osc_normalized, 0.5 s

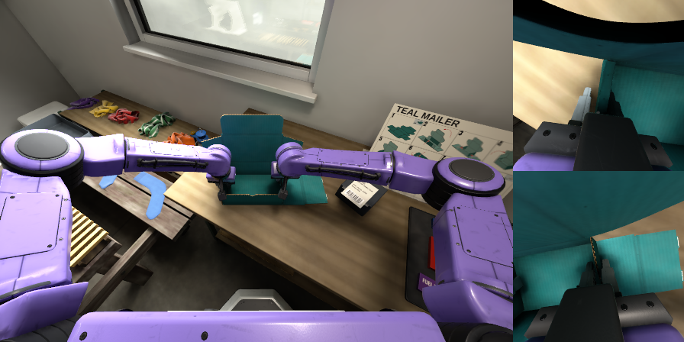R 544 -97 58, 39 0 -92, 0 -100 0, 16. L 537 126 19, 24 5 -97, -3 -100 -6, 29. Base. Head 0 52. Camera 120 0 635, 62 0 -79, 0 -100 0

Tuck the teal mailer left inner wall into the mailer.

[-0.028, -0.001, 0.073, 0.000, 0.009, 0.012, 0.51, -0.005, -0.041, 0.136, -0.100, -0.010, -0.002, 0.23, 0.000, 0.000, 0.000, 0.000, 0.000]
